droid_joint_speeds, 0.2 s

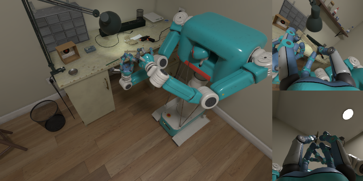R joints 54 -10 34 45 152 -99 100, 549 -187 1051, -9 4 99, -15 99 -5, 18, tips 0 -16 123, 15 0 123, 0 15 123, -15 0 123. L joints 65 -1 -16 69 -81 63 -58, 495 -159 1078, -16 -99 3, -6 4 100, 4, tips 0 8 123, 75 0 122, 0 -10 122, -76 0 122. Torso joints 356. Camera 881 372 1540, -37 -52 -77, -82 57 1

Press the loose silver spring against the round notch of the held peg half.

[-0.02, -0.06, -0.02, 0.08, 0.13, 0.08, 0.34, 0.86, 0.000, 0.000, 0.000, 0.000, 0.000, 0.000, 0.000, 0.000, 0.000, 0.000, 0.000, 0.000, 0.02, -0.01, 0.00, -0.01, 0.00, -0.01, 0.00, 1.00, 0.000, 0.000, 0.000, 0.000, 0.000, 0.000, 0.000, 0.000, 0.000, 0.000, 0.000, 0.000, 0.000]
